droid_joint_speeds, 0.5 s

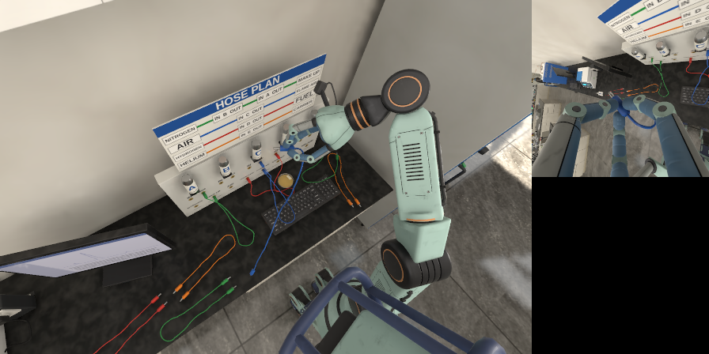R joints 19 0 47 52 103 126, 410 74 742, 39 65 -65, -35 -55 -76, 10, tips 0 -12 144, 13 5 144, -12 5 143. Torso joints 268. Base. Camera 166 306 1216, 39 -26 -89, -54 -84 1

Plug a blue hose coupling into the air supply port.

[-0.57, 0.03, 0.02, -0.01, -0.01, -0.14, 1.00, 0.000, 0.000, 0.000, -0.001, 0.000, -0.002, 0.000, 0.000, 0.000, 0.000, 0.000, 0.000, 0.000]
